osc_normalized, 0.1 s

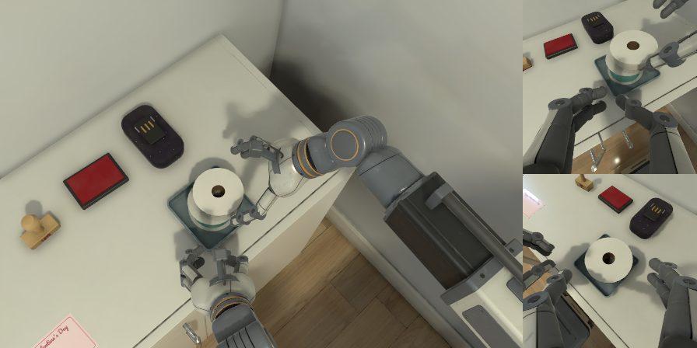R 673 -114 108, 43 43 -79, 71 -71 0, 109, tips 0 -64 146, 12 63 147, -12 63 147. L 620 4 78, 66 -27 -70, -49 -86 -12, 12, tips 0 17 143, 12 -12 145, -12 -12 145. Camera 463 124 905, 23 -32 -92, -67 -74 9

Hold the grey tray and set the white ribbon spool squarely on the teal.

[0.000, 0.000, 0.000, 0.000, 0.000, 0.000, -0.74, 0.000, 0.000, 0.000, 0.000, 0.000, 0.000, 0.000, 0.000, 0.000, 0.000, 0.000, 0.000, 0.000, 0.000, 0.000, 0.77, 0.000, -0.007, -0.005, 0.000, 0.027, -0.011, 0.000, 0.027, -0.011]
